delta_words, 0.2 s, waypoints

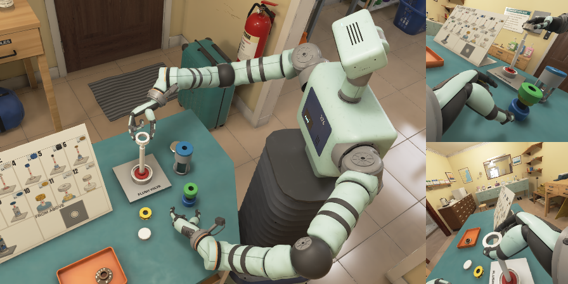R -79 881 738, 17 50 -85, -98 0 -20, 23, tips 13 15 104, 13 63 106, 5 38 52. L 71 1054 598, 5 45 89, 100 0 -6, 43, tips 13 -2 104, 13 -77 105, 6 -37 62. Base. Camera 1105, 11 76 64, 99 -15 0

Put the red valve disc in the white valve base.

R left 1 tipaway 0 close 15t501509499i501492499m500500500 L right 8 down 10 away 7 tipaway 2 close 1t500500500i500500500m500500499 B500500500
